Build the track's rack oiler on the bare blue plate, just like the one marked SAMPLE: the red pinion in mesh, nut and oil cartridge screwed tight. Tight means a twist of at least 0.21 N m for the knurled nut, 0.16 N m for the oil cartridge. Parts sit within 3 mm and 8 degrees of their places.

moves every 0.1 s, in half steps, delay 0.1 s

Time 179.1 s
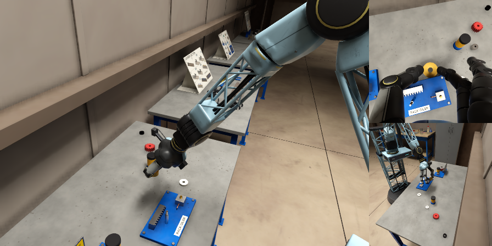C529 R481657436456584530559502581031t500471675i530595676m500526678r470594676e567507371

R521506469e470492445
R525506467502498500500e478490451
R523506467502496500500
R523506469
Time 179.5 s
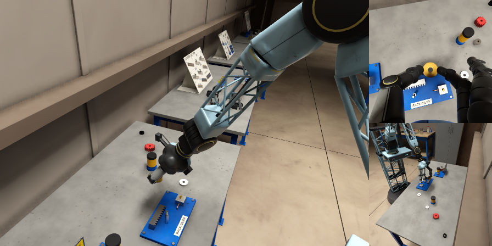C529 R486658429455584530557501582031t500471675i530595676m500526678r470594676e562505361

R528510461498498500500e499494474
R541516440498496500500e503490470
R553524424500494500500e502490464
R554528420502492500500
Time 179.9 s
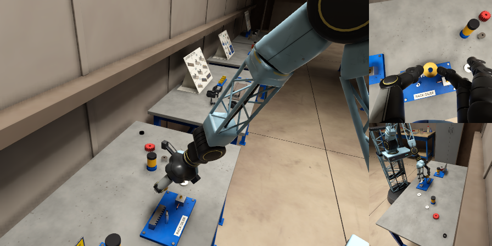C529 R493661419454584528555502584031t500471675i530595676m500526678r470594676e562502353

R547530432500494498500
R534528451500496498500
R523522471
R511514484498498500500
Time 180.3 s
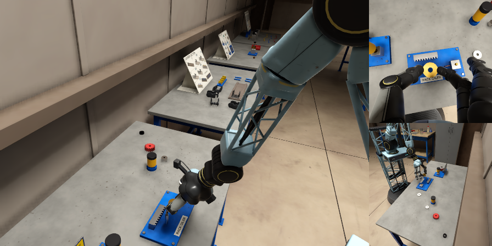C529 R502667407453584528552501586031t500471675i530595676m500526678r470594676e558503347

R504506494
R502502498
hold
hold
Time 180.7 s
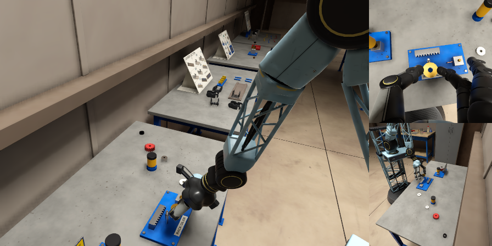C529 R503668405453584527551501586031t500471675i530595676m500526678r470594676e558503348

hold
Rt500514496i500510495m500476491r500507497
Rr500510495
Ri500510495r500510495
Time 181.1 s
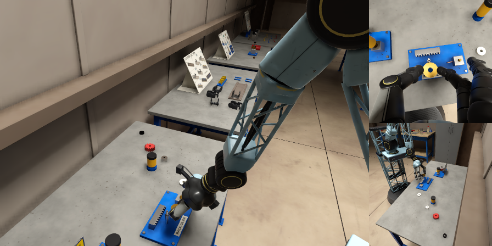C529 R503668405453584527551501586031t500471675i530600674m500526678r470598674e558503348

Ri500509494r500509495
Ri500509494m500477491r500509494
Ri500509494r500509494
Ri500509494r500509494
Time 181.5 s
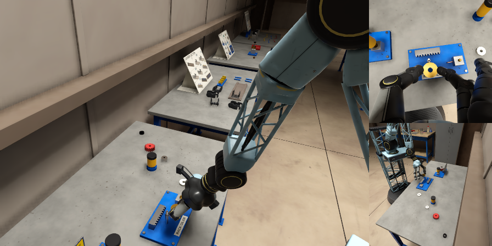C529 R503668405453584527551501586031t500471675i530612667m500526678r470609668e558503348

Ri500509493r500509494
hold
hold
R494500502
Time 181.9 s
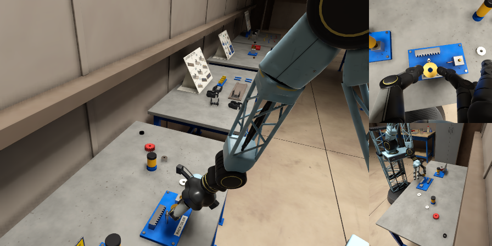C529 R503668405453584527551501586031t500471675i530622659m500526678r470619661e558503348

R486502505
R480504509
R478504509
R478504507
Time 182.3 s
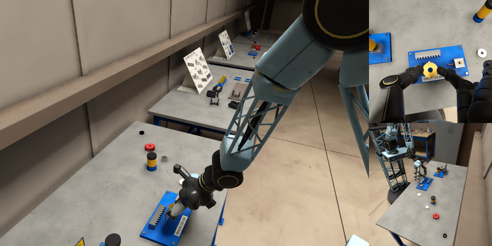C529 R499669407453584527551501586031t500471675i530622659m500526678r470619661e556505349

R478504507
R484512505
R492518504
R496522502
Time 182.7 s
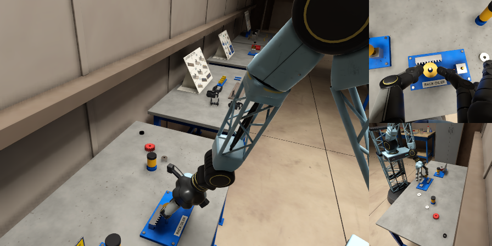C529 R496671408453584526551501586031t500471675i530622659m500526678r470619661e552507351

R500524500502500502500
R502526500e466522499
R502526500e468520501
R500524500e472520503
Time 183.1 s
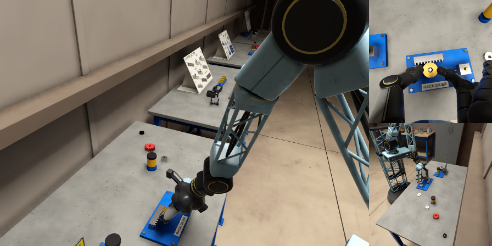C529 R495677408452584527551501586031t500471675i530622659m500526678r470620661e545511351

R500524500e474520503
R500524500e476520505
R502524500e476520505
R500522500e478518503
